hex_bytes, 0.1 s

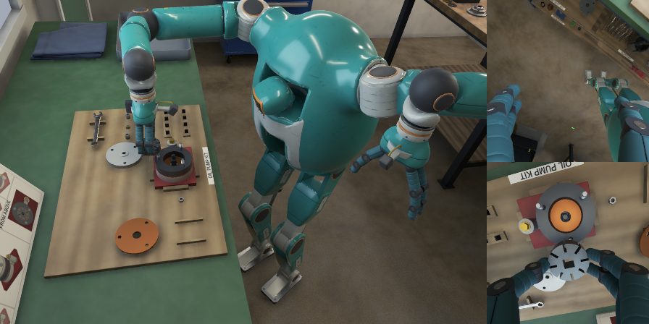R -203 694 773, 0 100 0, 2 0 -100, 47, tips 0 -32 145, 12 32 146, -12 32 146. L 331 557 521, 0 100 -1, -65 0 76, 126, tips 0 75 145, 12 -74 147, -12 -74 147. Base. Camera 822, 5 69 72, 100 -7 0

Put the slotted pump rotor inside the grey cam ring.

8F07F5815800800800BED800800800800800800800800800800800800800800800000800800800800800800800800800800800800
